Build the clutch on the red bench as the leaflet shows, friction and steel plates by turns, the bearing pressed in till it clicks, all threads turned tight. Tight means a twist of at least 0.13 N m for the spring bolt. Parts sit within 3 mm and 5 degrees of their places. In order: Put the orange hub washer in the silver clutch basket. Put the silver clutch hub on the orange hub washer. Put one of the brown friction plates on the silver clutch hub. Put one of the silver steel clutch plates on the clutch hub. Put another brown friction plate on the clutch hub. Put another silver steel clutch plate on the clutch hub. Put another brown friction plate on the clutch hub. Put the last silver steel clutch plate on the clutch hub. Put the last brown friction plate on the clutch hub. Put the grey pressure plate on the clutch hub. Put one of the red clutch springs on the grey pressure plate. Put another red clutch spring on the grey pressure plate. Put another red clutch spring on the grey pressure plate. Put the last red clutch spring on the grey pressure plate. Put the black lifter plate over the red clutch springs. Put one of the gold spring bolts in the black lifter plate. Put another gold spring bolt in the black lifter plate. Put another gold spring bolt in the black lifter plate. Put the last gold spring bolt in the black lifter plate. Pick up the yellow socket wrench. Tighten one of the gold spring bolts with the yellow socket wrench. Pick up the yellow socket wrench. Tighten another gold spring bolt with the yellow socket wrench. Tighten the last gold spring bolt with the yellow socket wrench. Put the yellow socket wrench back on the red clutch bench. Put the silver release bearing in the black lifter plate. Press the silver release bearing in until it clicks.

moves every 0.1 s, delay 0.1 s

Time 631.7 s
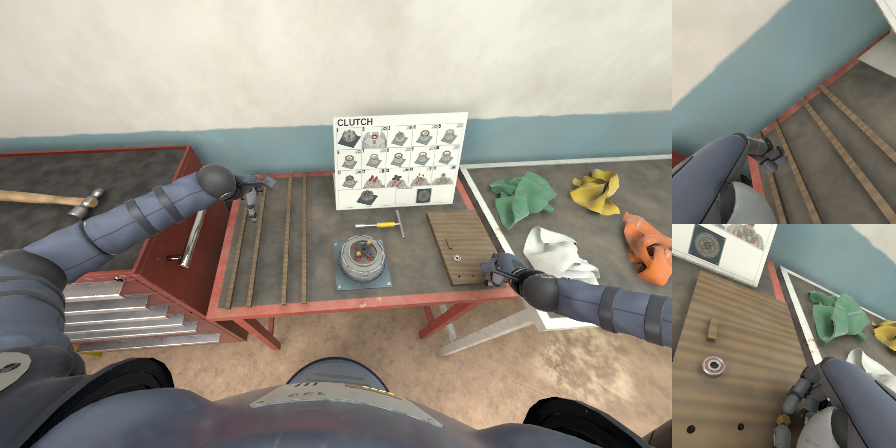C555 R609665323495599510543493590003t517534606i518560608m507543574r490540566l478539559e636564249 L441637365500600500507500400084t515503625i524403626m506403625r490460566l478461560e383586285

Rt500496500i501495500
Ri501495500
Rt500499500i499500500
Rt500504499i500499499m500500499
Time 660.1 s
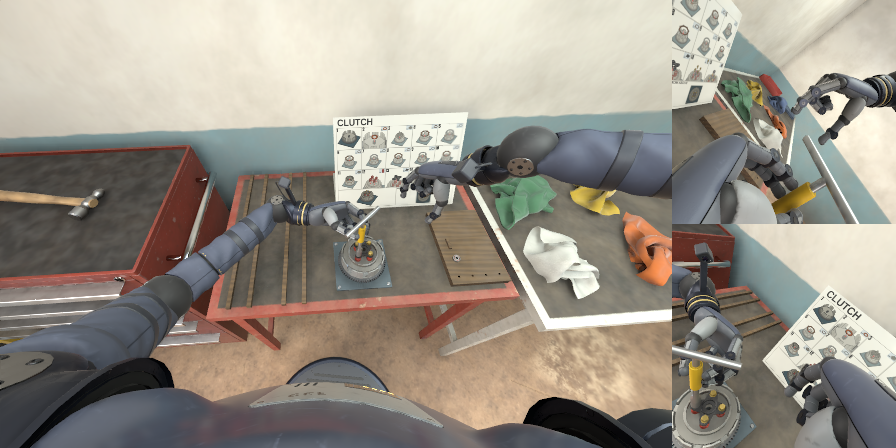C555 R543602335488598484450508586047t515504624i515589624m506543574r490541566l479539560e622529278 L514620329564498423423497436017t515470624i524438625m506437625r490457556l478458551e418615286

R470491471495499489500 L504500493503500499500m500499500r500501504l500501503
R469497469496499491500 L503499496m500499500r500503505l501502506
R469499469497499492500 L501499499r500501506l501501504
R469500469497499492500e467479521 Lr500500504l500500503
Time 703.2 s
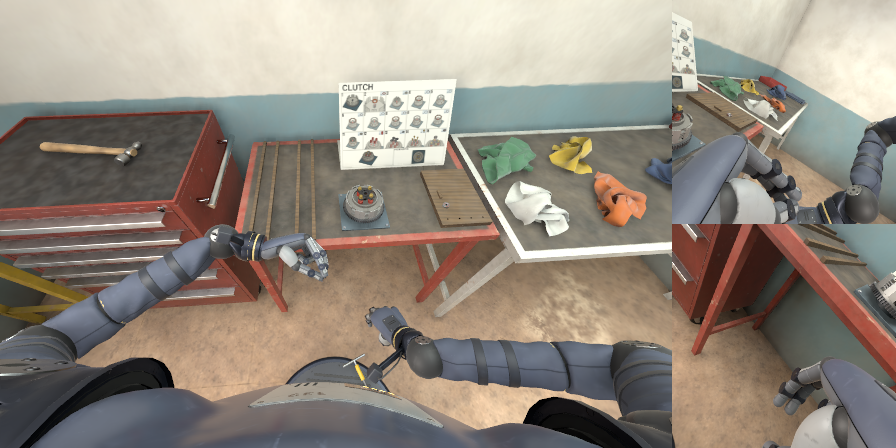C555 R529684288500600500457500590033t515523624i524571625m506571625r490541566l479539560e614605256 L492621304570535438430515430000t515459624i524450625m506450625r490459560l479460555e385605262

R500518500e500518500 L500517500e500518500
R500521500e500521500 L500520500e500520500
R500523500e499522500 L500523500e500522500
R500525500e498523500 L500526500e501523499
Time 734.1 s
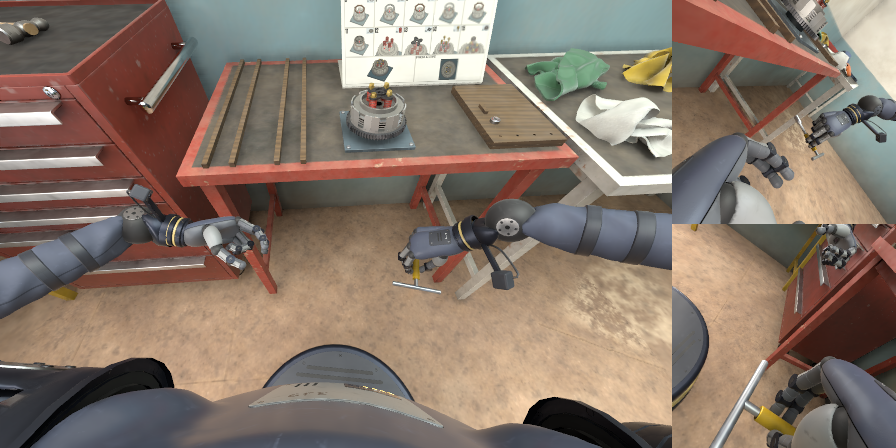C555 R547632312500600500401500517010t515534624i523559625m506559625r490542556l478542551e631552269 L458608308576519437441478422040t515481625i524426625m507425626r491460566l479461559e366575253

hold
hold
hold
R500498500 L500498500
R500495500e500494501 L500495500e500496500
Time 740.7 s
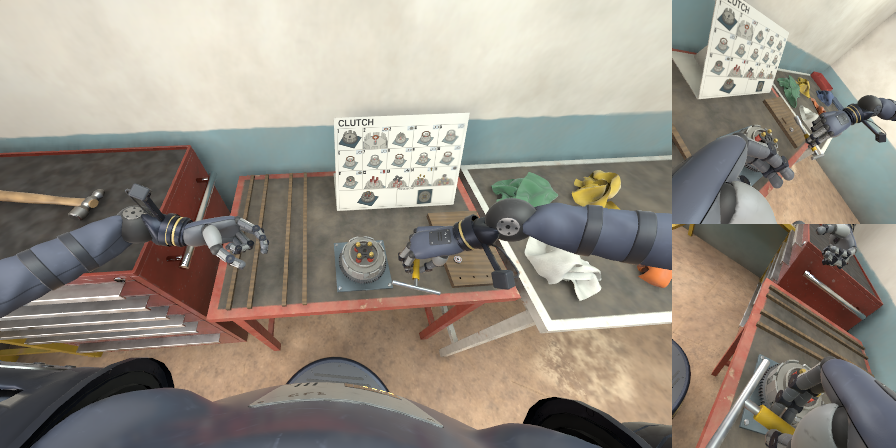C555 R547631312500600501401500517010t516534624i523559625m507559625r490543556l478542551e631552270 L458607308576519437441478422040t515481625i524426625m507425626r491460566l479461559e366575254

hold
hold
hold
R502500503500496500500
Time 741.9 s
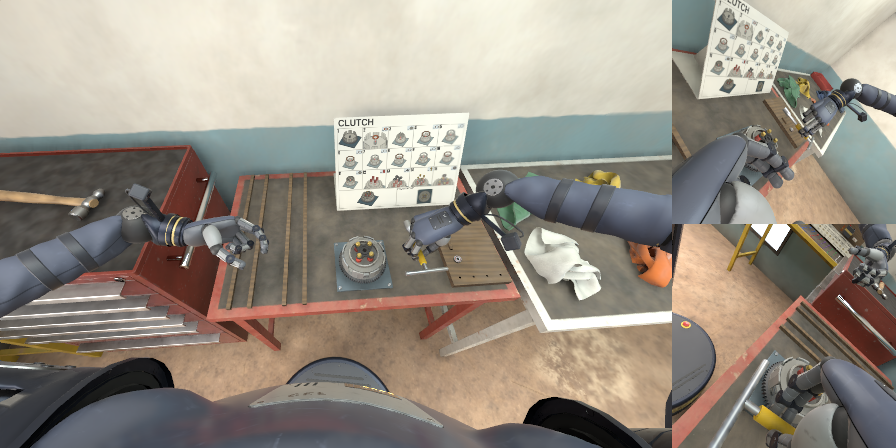C555 R553635326500600500403500475010t516534624i523559625m507559625r490543556l478542551e623557282 L458607308576519437441478422040t515481625i524426625m507425626r491460566l479461559e366575254

R509505520500482500500e482505522
R509505520500482500500e482506520
R508507521501482500500e479507522
R505515521501482499500
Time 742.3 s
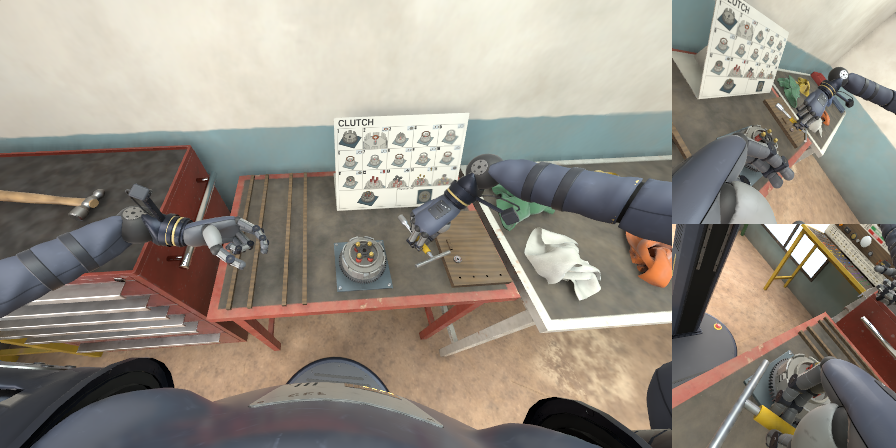C555 R557638334499600500413499450010t516534624i523559625m507559625r490543556l478542551e615560290 L458607308576519437441478422040t515481625i524426625m507425626r491460566l479461559e366575253

R501524521500482499500
R497532521500484499500
R495536519500487499500
R495534514500490500500
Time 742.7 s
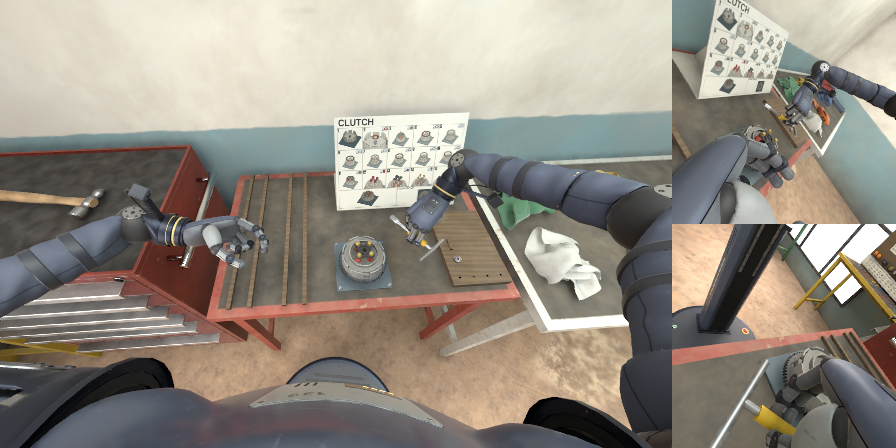C555 R557649343500600500428500430010t516534624i523559625m507559625r490543556l478542551e600569300 L458607308576519437441478422040t515481625i524426625m507425626r491460566l479461559e366575253

R497529509501493500500e472518511
R499524505e480513507
R500520502501499499500
R500516500
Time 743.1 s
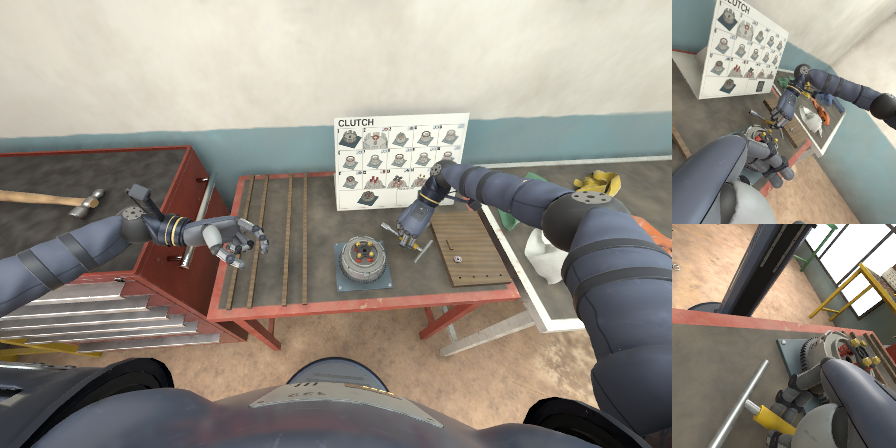C555 R556662347500600500434500424010t516534624i523559625m507559625r490543556l478542551e590577304 L458607308576519437441478422040t515481625i524426625m507425626r491460566l479461559e366575253

R500511500
R500505500
hold
hold
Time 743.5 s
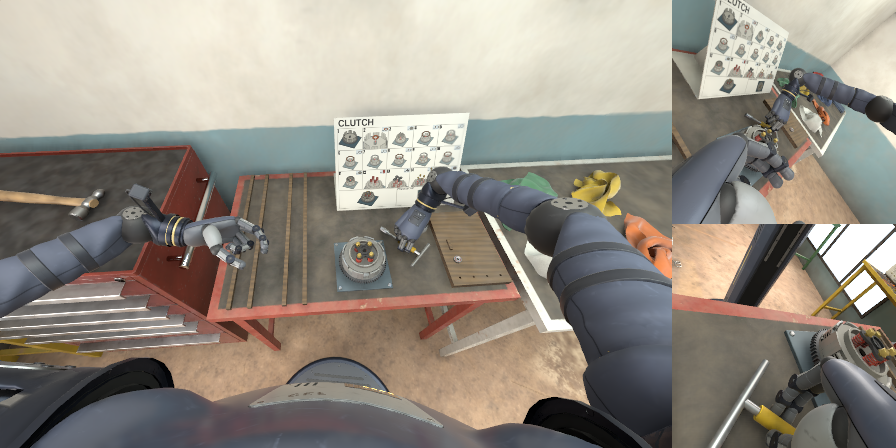C555 R556666347500600500435500424010t516534624i523559625m507559625r490543556l478542551e588579304 L458607308576519437441478422040t515481625i524426625m507425626r491460566l479461559e366575253

hold
Rt501515495i499494498m499494497 L508501504503501503500t500496500i500504500m500504500
Rt500505498i500498499m500498499 L516502508507501506500t501490498i499505499m500505498l500500499
Rt500499500i500501500m500501500 L522503510509502508500t500497500i500503500m500503500l500501500
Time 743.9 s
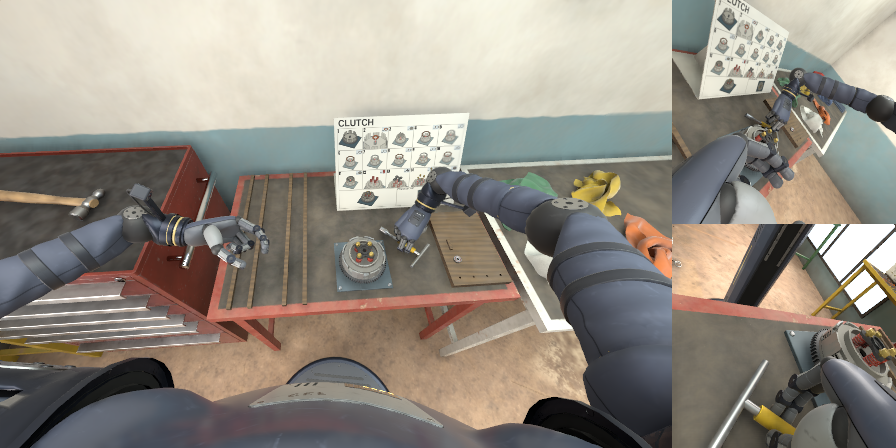C555 R556665347500600500434501424011t515534624i523560625m506559625r490543556l478542551e589579304 L460608309575523437441479422036t515479625i524428625m507427625r491460566l479461559e367577256

Rt500498500i500502500m500502500 L523504511509502509500t501490498i499505499m499505499r500500499l500500499
Rt500497500i500503500m500503500 L524504511509502509500t501481494i499510498m499510497r500500497l500500498
R500498500t500496500i500504500m500504500 L524504511510502509500t499503500i500499500m500499500r500500501l500500501
R500488500t500493500i500507500m500508500r500498503l500498504 L524503511510502509500t499510502i501495501
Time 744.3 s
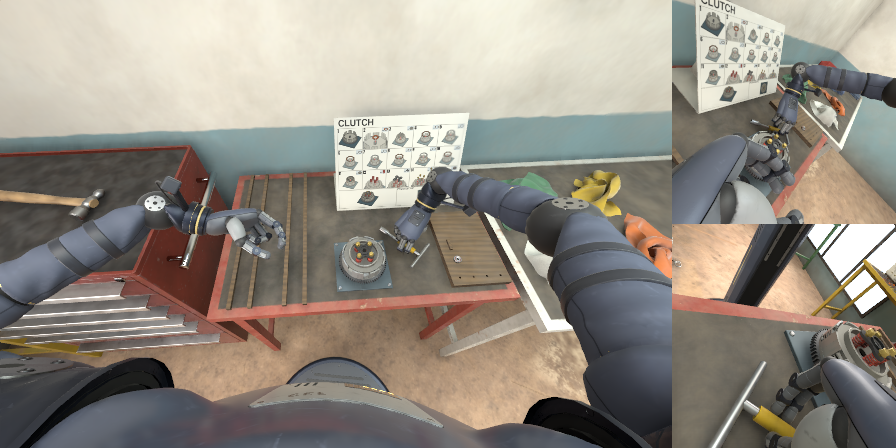C555 R556665347500600500434501424017t515530624i524562625m506562625r490543556l478542551e589578304 L469610314569540439441482421012t516463621i523436624m506436623r491460564l479461558e372584263

R501477500r500497504l500499503 L524503511510501509500
R503469499499501501500r500500505l501498506 L524504511510501509500
R504468498499504501500r500499503l501500503e519479497 L525504510510502509500
R510472497498510501500i500501500r500500502l500500503 L525504510510502509500
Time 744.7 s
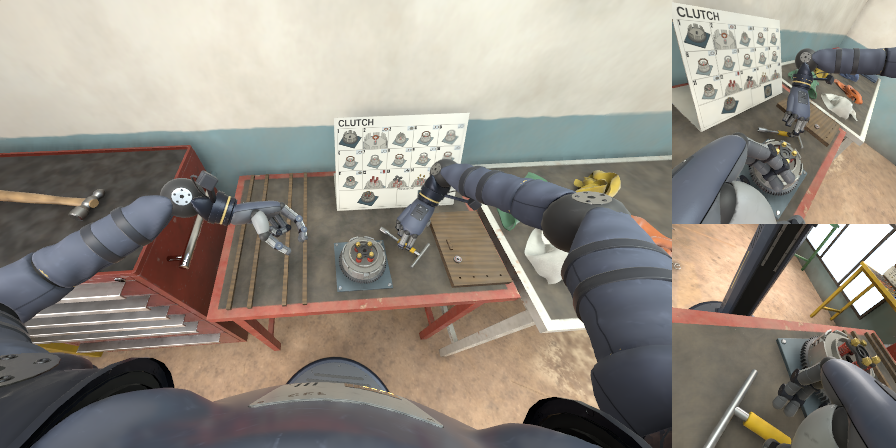C555 R557655347500600500434500425029t515524624i524569625m506569626r490541561l478540556e596571303 L479613319560557444441485421031t515476624i524430625m506429625r491460566l479461560e378589273

R515479495497515502500r500500502l500500502 L524504511510502509500
R519484495496517502500r500500502 L525504511510502509500
R520486494496518502500r500500502 L526504511510502509500
R519485494496518503500r500500502l501500501 L526504510510502509500
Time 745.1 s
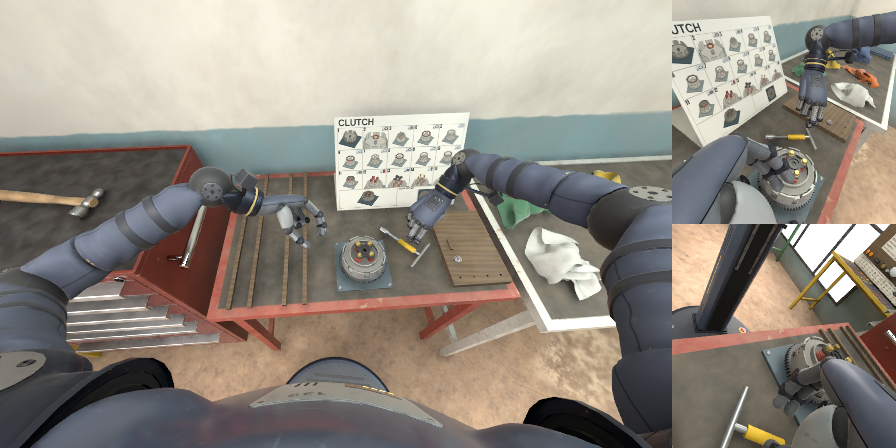C555 R563646345497600496419496441030t515524624i524569625m506570626r490541563l478540558e607567296 L490615324550572452440489421032t515476624i524430625m506429625r491460566l479461560e386592284

R520485494496518503500r500500502 L526505510510501509500
R520486494496519502500l500499501e523491480 L528506510510501509500
R520486493496519502500l500499501e522490480 L530506511510502509500
R520486494496518502500 L532507511510502509500
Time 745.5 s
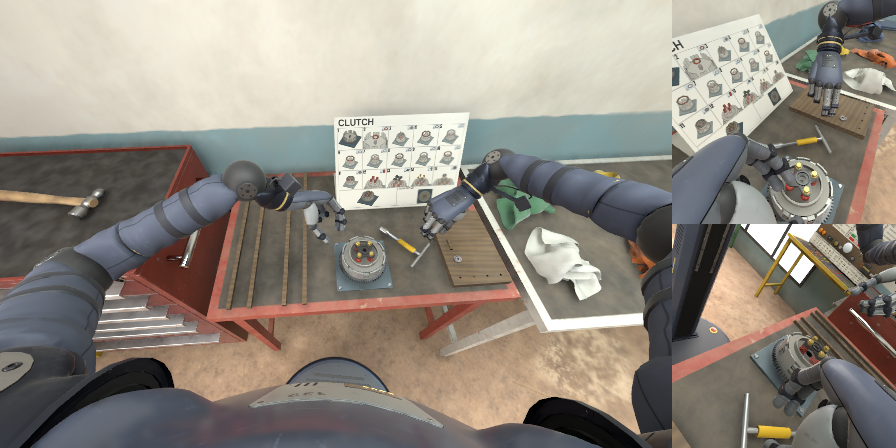C555 R571640342492599492406490466030t515524624i524569625m506570626r490541565l479539559e617563288 L501618329539584462439492421032t515476624i524430625m506429625r491460566l479461560e399595295

R520486494496518502500 L534509511510502509500
R519486494496519502500 L536510511510502509500
R519486494496519502500 L536509511510502508500
R519487493496518503500 L536510510510502508500
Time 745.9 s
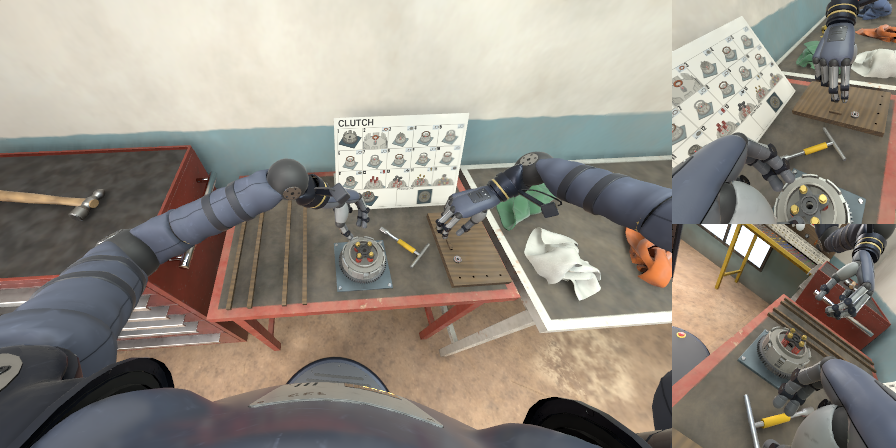C555 R579634339487598489401486494030t515524624i524569625m506570626r490541566l479539560e625561278 L515622334526593473437495422032t515476624i524430625m506429625r491460566l479461560e415596304

R518487494496518503500 L537510510509502507500
R517490495496518502500 L537510509508501507500e541497515
R515492495496518502500e512492478 L537511509508501507500
R513494495496519502500e511492478 L536512510508501507500
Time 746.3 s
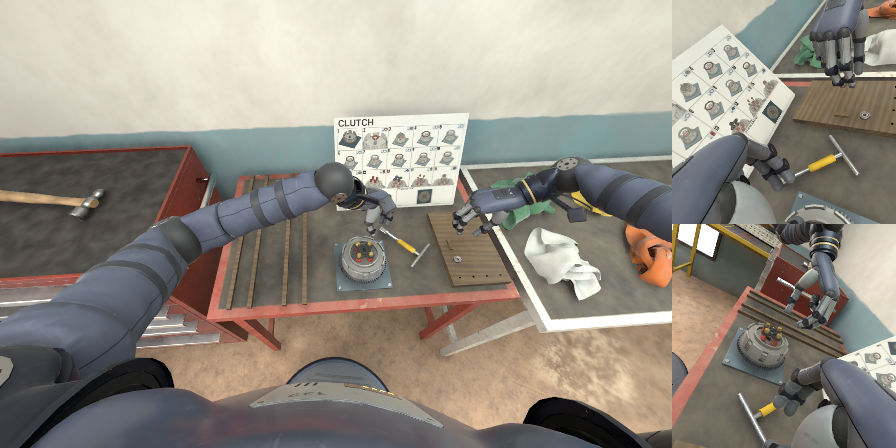C555 R587629337480597488404483521030t515524624i524569625m506570626r490541566l479539560e631558268 L530627339514598485436497423032t515476624i524430625m506429625r491460566l479461560e433596310

R511495496496519502500 L535514510508502507500
R510496496496518502500 L533516508508502506500
R510497497496518502500 L531519507507501505500
R510497497497518502500 L525522507505501504500
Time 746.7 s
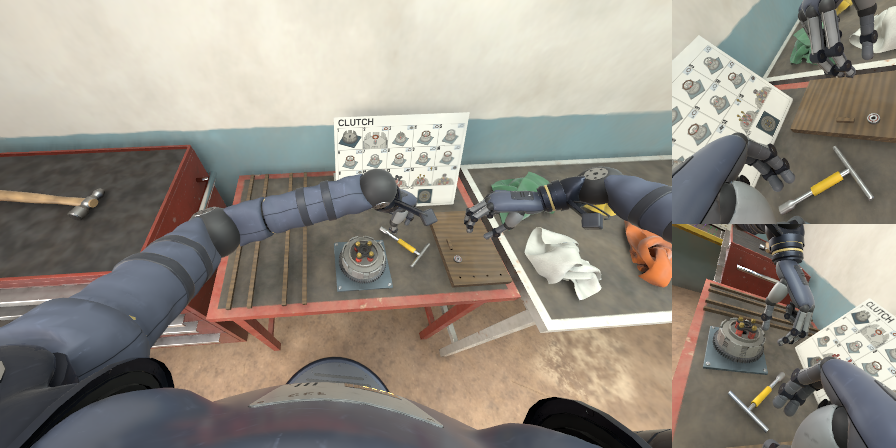C555 R591627335474596488414483548030t515524624i524569625m506570626r490541566l479539560e634557259 L545633343504600495434499425032t515476624i524430625m506429625r491460566l479461560e449594312

R511497497497519502500 L519525506504501503500
R510497496496519502500 L514528503e516502496
R510497496496518502500 L511529502e512496500
R510497496496518502500 L507528502e509494502
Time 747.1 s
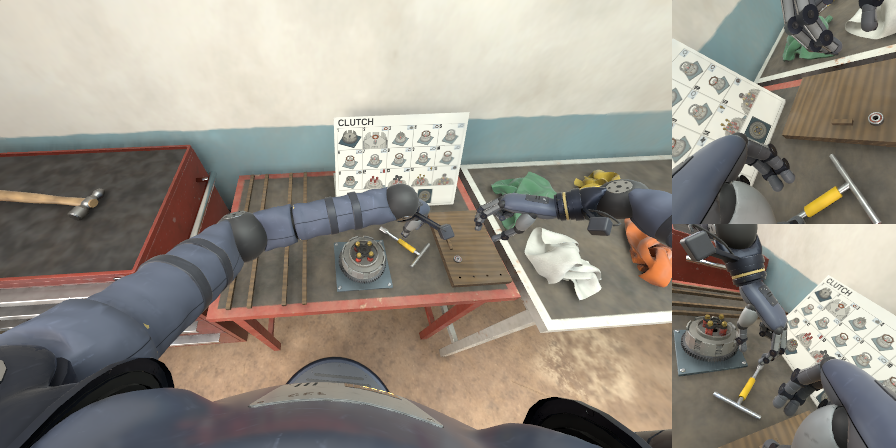C555 R595626334468594491431483571030t515524624i524569625m506570626r490541566l479539560e637555250 L553645346500600499433499426032t515476624i524430625m506429625r491460566l479461560e458595310

R509498497497517502500 L506525502e508496501
R507498498498513501500 L504521501e508501498
R505498498498509501500 L503517501501500500500e507503496
R502499498499505501500 L502510500
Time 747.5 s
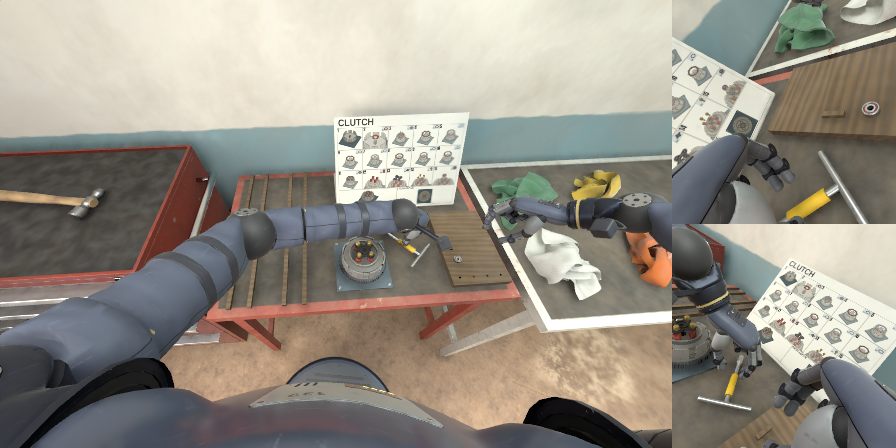C555 R599625333464593494449485585030t515524624i524569625m506570626r490541566l479539560e638554244 L555655346500600500433500426032t515476624i524430625m506429625r491460566l479461560e461594310

R500500499
L500500500
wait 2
Rt500496501i500505502m500496498
Rt500485502i498517503m499483486
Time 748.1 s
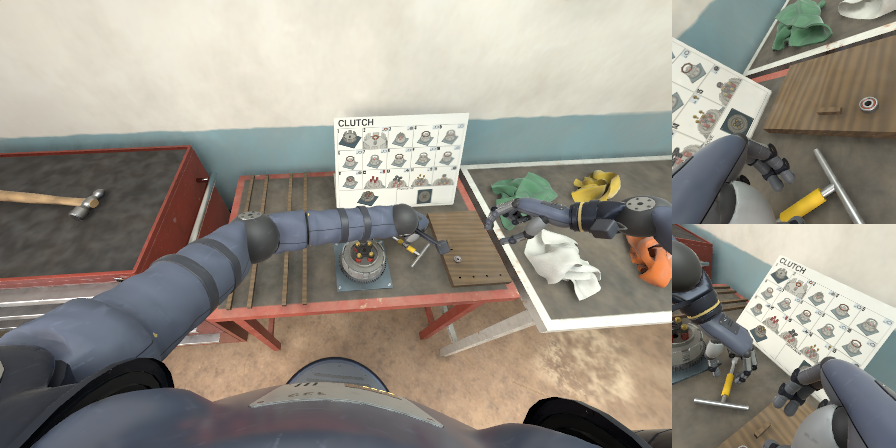C555 R599625333463593495451485586030t515524624i524570625m506569625r490541566l479539560e638554243 L556657347500600500433500426032t515476624i524430625m506429625r491460566l479461560e462595309

Rt499473500i494528500m499477469
Rt500470498i493528497m500481459
Rt500478497i494519496m501492467
Rm501498485
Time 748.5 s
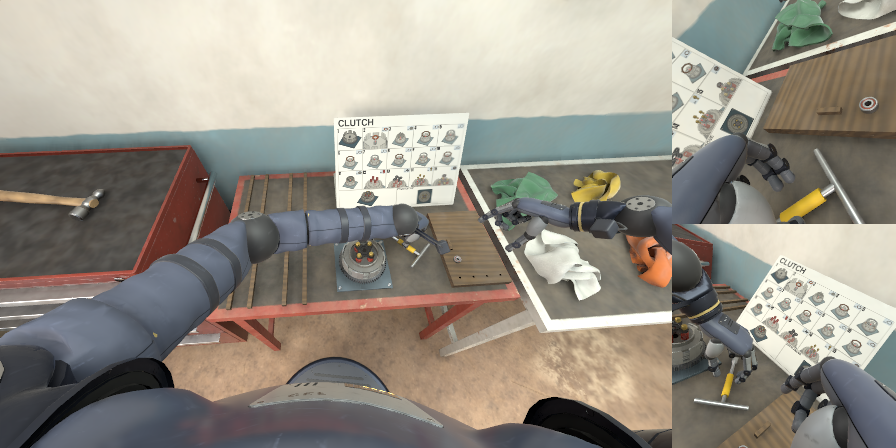C555 R599625333463593495451485586063t515494625i517601625m506544587r490541566l479539560e638554243 L556657347500600500433500426032t515476624i524430625m506429625r491460566l479461560e462595309

Rm500499494
Rm500500496
hold
hold
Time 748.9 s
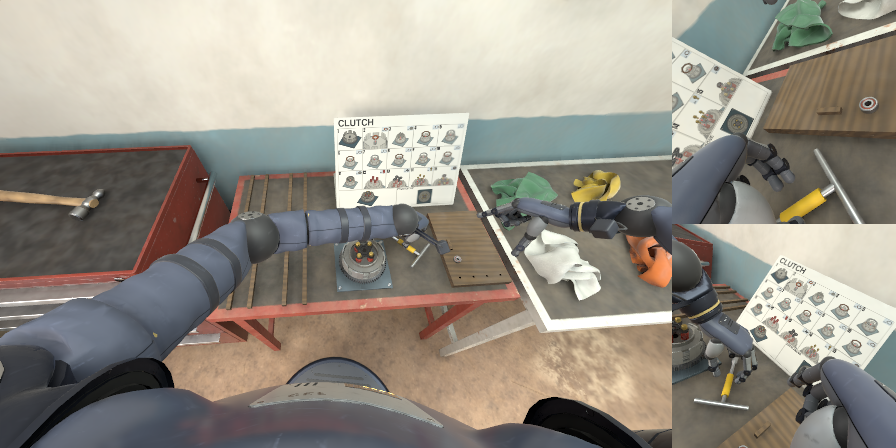C555 R599625333463593495451485586071t515488623i515605624m506544574r490541566l479539560e638554243 L556657347500600500433500426032t515476624i524430625m506429625r491460566l479461560e462595309

hold
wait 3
L500508500
L501515501
L501517501499500500500
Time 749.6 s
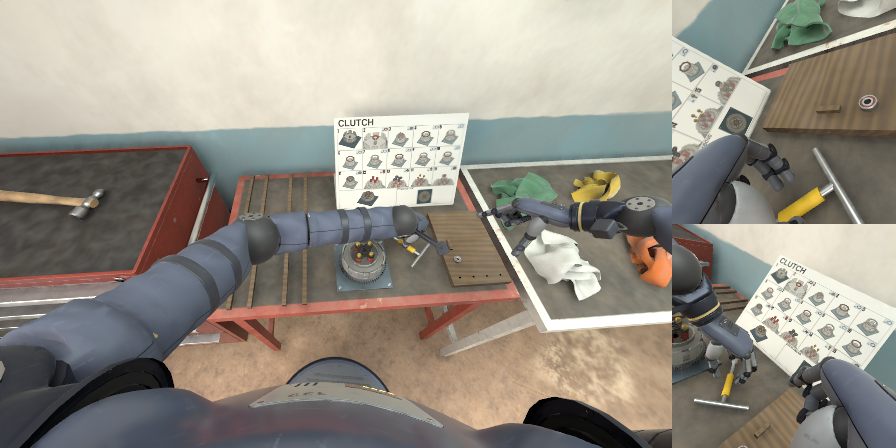C555 R599625333463593495451485586071t515488623i515605624m506544574r490541566l479539560e638554243 L556660347500600500433500426032t515476624i524430625m506429625r491460566l479461560e463596308

L501514501
L499512500
L499510500
hold
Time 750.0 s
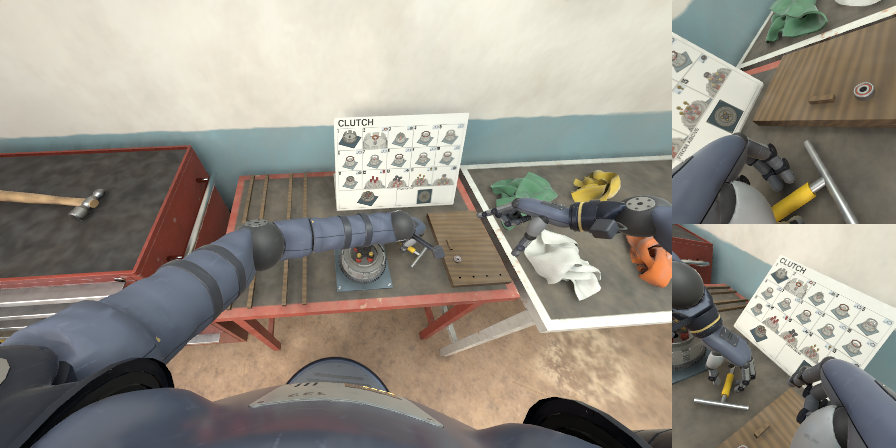C555 R599625333463593495451485586071t515488623i515605624m506544574r490541566l479539560e638554243 L556666347500600499433500426032t515476624i524430625m506429625r491460566l479461560e464598307

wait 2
L500500500
hold
Lt500499500i500501500m500501500
Lt500495500i500504500m500504500
hold
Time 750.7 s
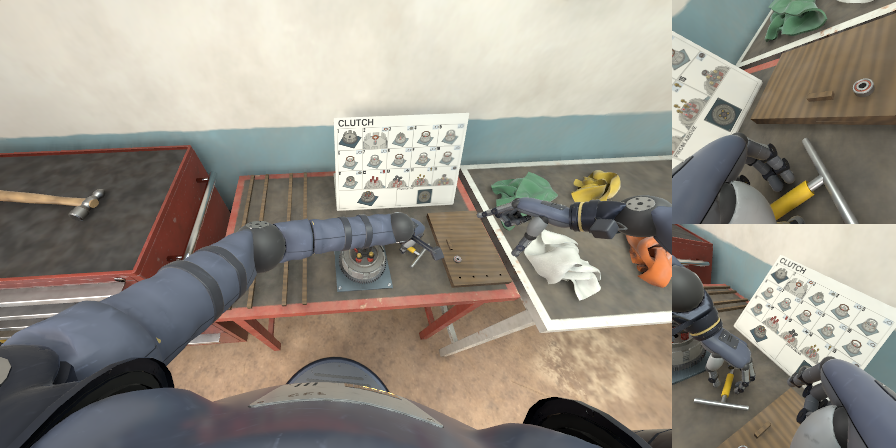C555 R599625333463593495451485586071t515488623i515605624m506544574r490541566l479539560e638554243 L556666347500600500433500426027t515474624i524432625m506432625r491460566l479461560e464598306

Li500504500m500504500
Lt500497500i500504500m500504500
Lt500497500i500504500m500504500
Lt500497500i500504500m500504500
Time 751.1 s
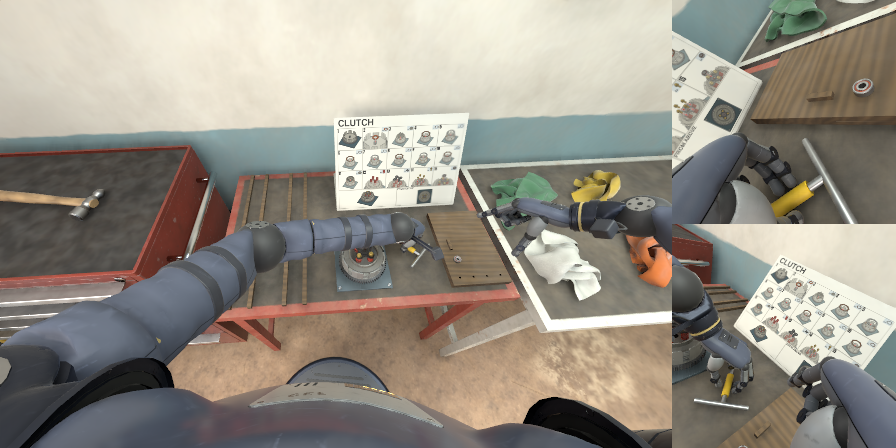C555 R599625333463593495451485586071t515488623i515605624m506544574r490541566l479539560e638554243 L556666347500600500433500426019t515470624i524436625m506436625r491460566l479461560e464598306

Lt500497500i500504500m500504500
Lt500497500i500504500m500504500
Lt500497500i500505500m500504500
Lt500499500i499500500m500501500
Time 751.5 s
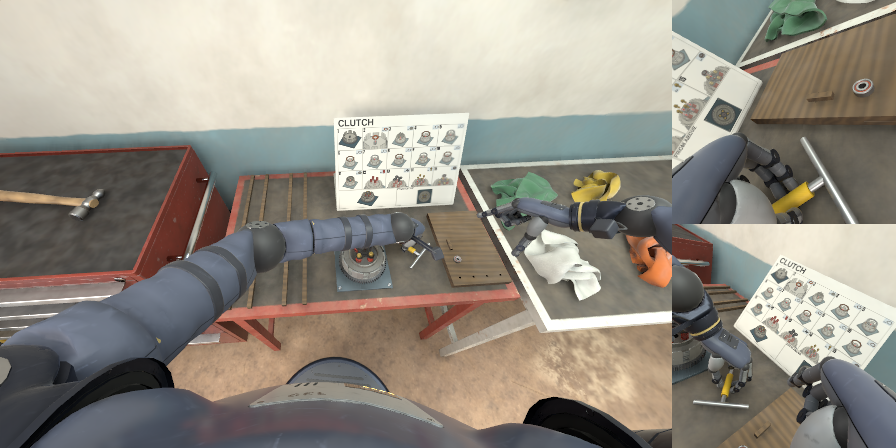C555 R599625333463593495451485586071t515488623i515605624m506544574r490541566l479539560e638554243 L556666347500600500433500426013t515468625i524440626m506440625r491460566l479461560e464598306

Lt501491497i499503498m500503498r499500498l500499498
Lt502483494i498507497m499506496r500500497l501500497
Lt502481493i499509497m499508496r500500497l501500497
Lr500500497l501500497
Lm500509497r500500497
Li498509497r500500497l500500498
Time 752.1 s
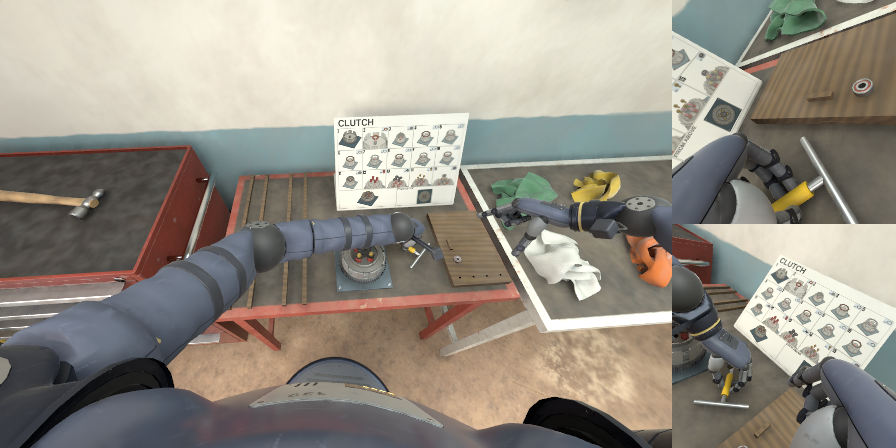C555 R599625333463593495451485586071t515488623i515605624m506544574r490541566l479539560e638554243 L556666347500600500433500426010t515466624i524440625m506440625r490460562l479461556e464598306

Lt501483494r500500497l500500498
hold
Lr500499497l500499498
hold
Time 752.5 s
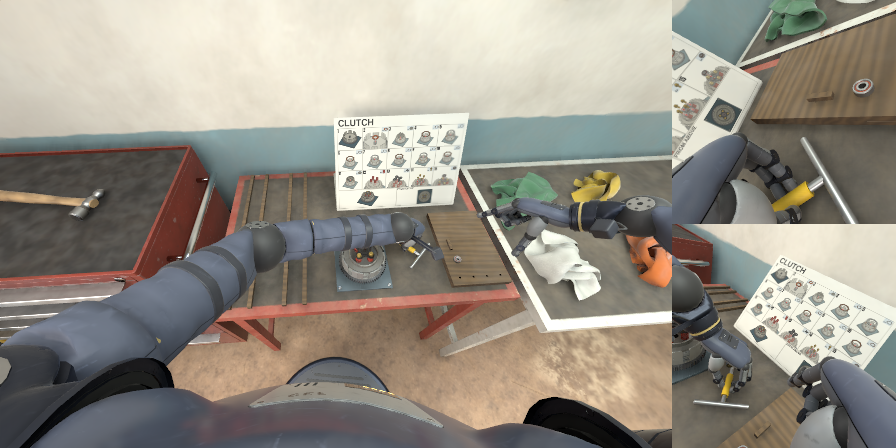C555 R599625333463593495451485586071t515488623i515605624m506544574r490541566l479539560e638554243 L556666347500600500433500426010t515466624i523440625m506440625r491460559l479460553e464598307

hold
Lr499499498l500499499
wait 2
Lr500498499l500499499
hold
Rt500513501i499492501 L500495500
Rt500516500i499488501 L500487500
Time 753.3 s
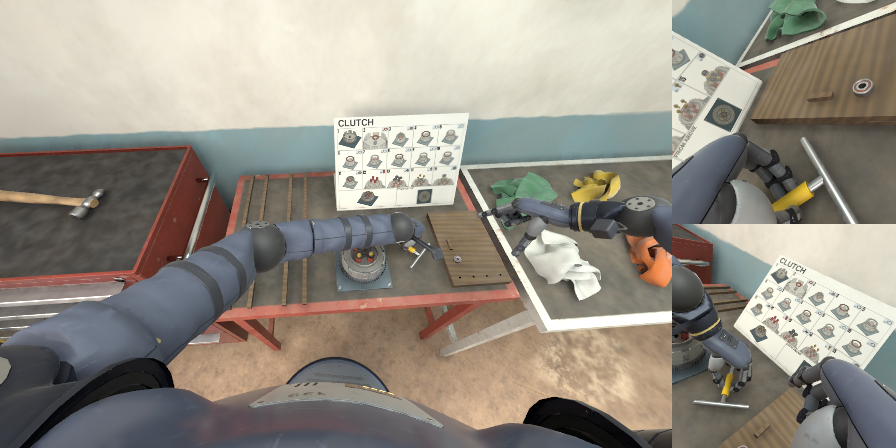C555 R599625333463593495451485586071t515488623i515604624m506544574r490541566l479539560e638554243 L556666347500600500433500426010t515466624i523440625m506440625r490457556l478458551e464598307

Ri500488501 L500481500500499499500
Rt500504500i500493498 L498478500
Rt500504500i500502500 L496475499498499496500
Rt500510500i500495501m500500498r500500499l500500498 L493472498496498492500e478495509
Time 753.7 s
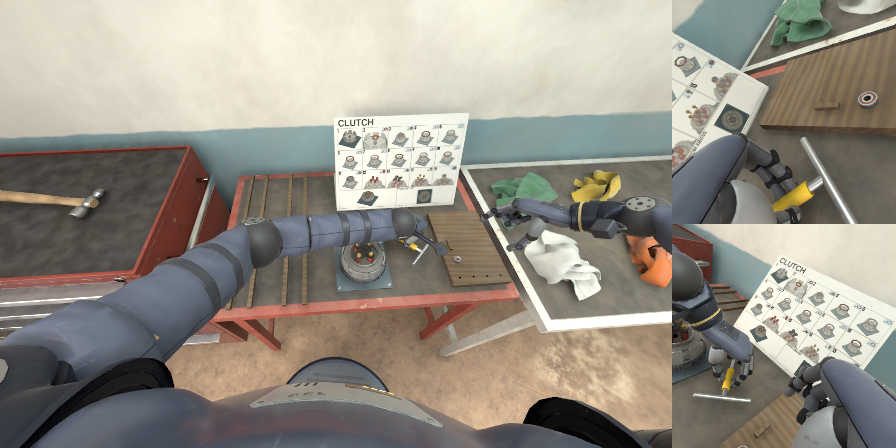C555 R599625333463593495451485586048t515503624i515590625m506544574r490541566l479539560e638554243 L556658347501600499434500425010t515466624i523440625m506440625r490457556l478458551e460596309

Rt498501500i500499499m500499500r500500501l501500500 L489469498494496489500e470497508
Rt499497500m500500501 L487464497493495486500e466500505
Ri500502498m500500501l500500501 L486462496493495484500e464502501
L486463495492495483500e465503499
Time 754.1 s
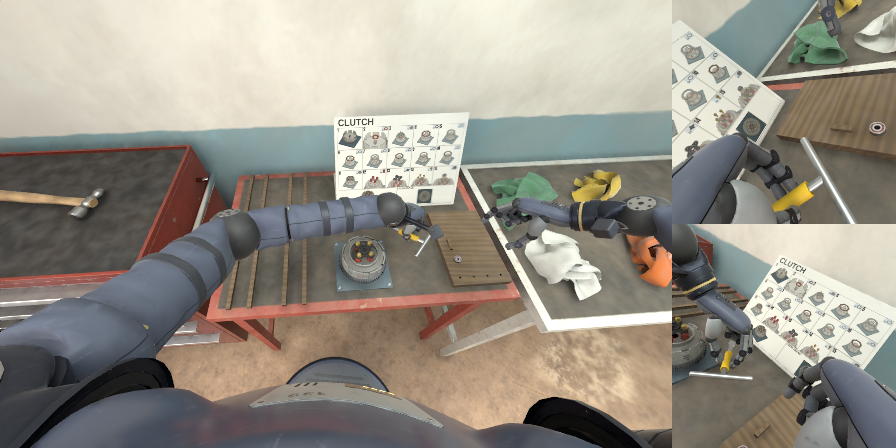C555 R599625333463593495451485586045t514506624i515589625m506543574r490541566l479539560e638554243 L552643345520598491439505421010t515466624i523440625m506440625r490457556l478458551e447595311

Rt501499500 L486463496492495483500e467503497
L486464495492495483500e470504495
R494499501t499500500 L486465495492494483500e472505493
R484497503t499500500 L486467495492494483500
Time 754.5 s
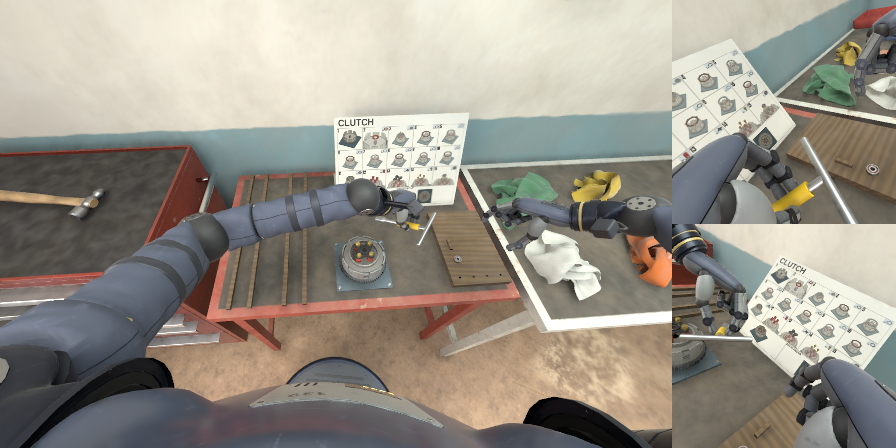C555 R599625333463593495451485586047t515504624i515589624m506544574r490541566l478539560e638554244 L547628343544588484448511416010t515466624i523440625m506440625r490457556l478458551e433597309

R471494505 L484471495492495484500
R461492507500501499500 L483477494492495484500
R455491509 L482485493492495483500
R452491509500500500500e496494522 L481491492492495483500m499509495
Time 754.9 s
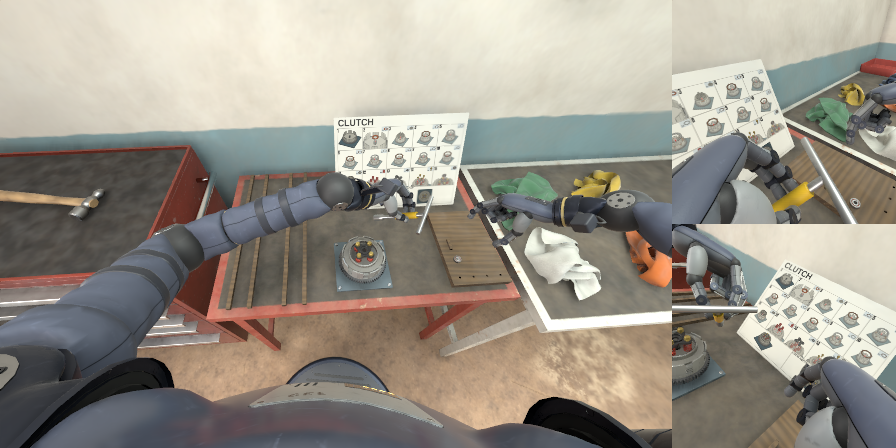C555 R586622335464593495452486587047t514504624i515589624m506544574r490541566l478539560e637554248 L541616341566572479458512410010t515466624i523440625m506440625r490457556l478458551e422602303

R452490509e495492526 L480496492492495483500
R452490509500500500500e493491528 L479498492492495483500
R453491509e491492529 L479500491492495483500
R455491508e488488532 L480499491492494483500
